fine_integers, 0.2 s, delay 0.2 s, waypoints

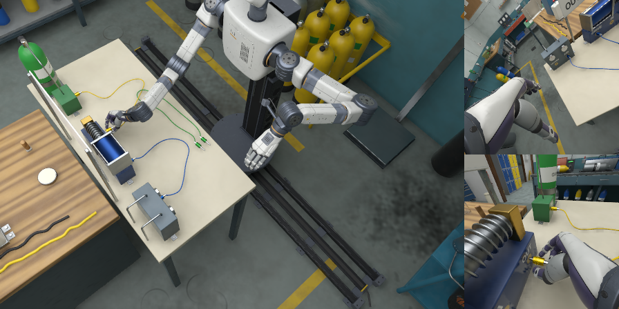R 734 -199 54, 64 0 -77, -1 -100 0, 13, tips 15 27 124, 15 67 125, 7 44 69, -10 41 61, -21 40 56. L 400 419 318, 0 0 -100, -100 0 0, 96, tips 15 12 123, 21 -106 124, 4 -106 125, -13 -107 122, -28 -104 102. Base. Camera 970 803 1567, -35 -32 -88, -75 65 6
73450,-19926,5435,-29541,141,-10665,1310,1482,2739,12439,1511,6722,12539,679,4375,6906,-982,4091,6133,-2130,3953,5636,40032,41941,31778,22224,-22191,2,9600,1504,1197,12309,2110,-10565,12424,398,-10618,12530,-1255,-10691,12154,-2814,-10437,10222,0,0,0

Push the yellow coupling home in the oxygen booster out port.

72211,-20081,5329,-29476,-45,-10677,1304,1476,2659,12446,1498,6717,12602,579,4374,7114,-980,4056,6497,-2137,3961,5790,40018,41906,31768,22223,-22192,3,9600,1501,1196,12309,2112,-10565,12424,397,-10618,12530,-1257,-10691,12154,-2815,-10437,10222,4,-4,5
